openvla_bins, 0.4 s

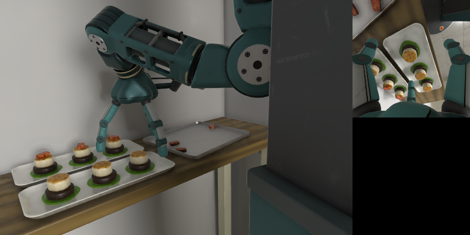R -83 54 572, 5 97 23, -31 24 -92, 148, tips 0 -86 152, 73 42 152, -72 42 152. Base. Camera 255, -5 -97 -24

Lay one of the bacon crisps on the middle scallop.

130 127 133 128 128 128 221 128 139 128 119 123 128 137 123 128 128 128 128
